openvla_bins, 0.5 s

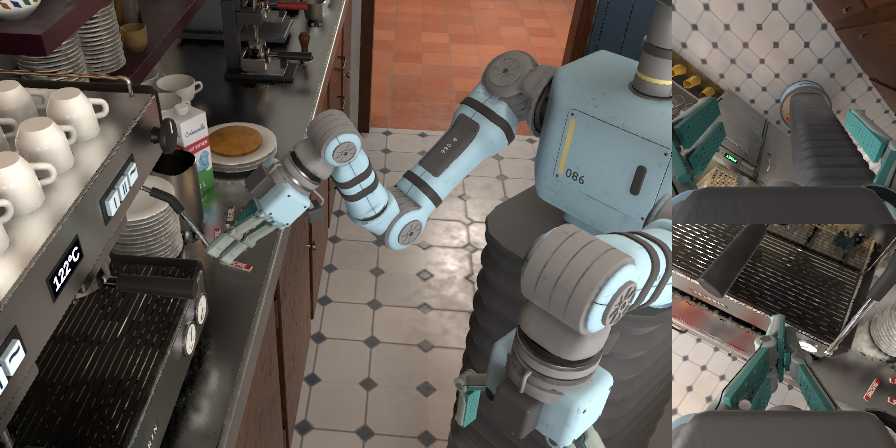R -165 35 957, -71 66 25, -34 -62 70, 0. L 168 222 600, -1 80 60, -63 -47 62, 120. Camera 1821, 1 -80 -60

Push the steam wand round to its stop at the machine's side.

119 99 130 102 111 158 0 128 128 128 128 128 128 255
